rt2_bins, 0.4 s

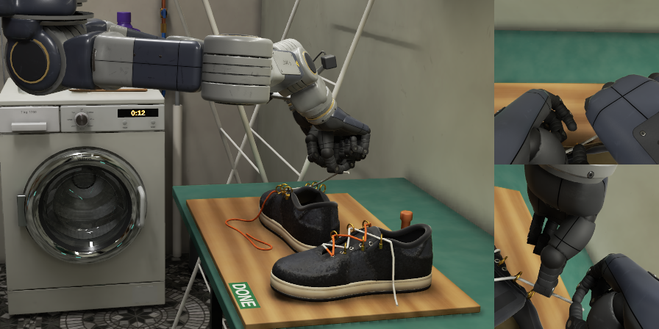R 600 -84 151, 15 -11 -98, 86 51 7, 0, tips 17 39 108, 19 51 109, 7 45 63, -10 43 56, -22 42 51. L 583 -42 146, -17 -58 -79, -88 -27 39, 10, tips 17 -29 107, 18 -64 108, 6 -44 74, -10 -40 66, -22 -39 60. Base. Camera 113 -1385 526, 22 94 -25, 98 -22 3

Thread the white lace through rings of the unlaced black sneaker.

0 135 110 139 124 97 134 255 128 128 128 128 128 128 128 128 128 128 128 128 128 128 128 134 114 138 110 101 123 230 128 128 128 128 128 128 128 128 128 128 128 128 128 128 128 128 128 128
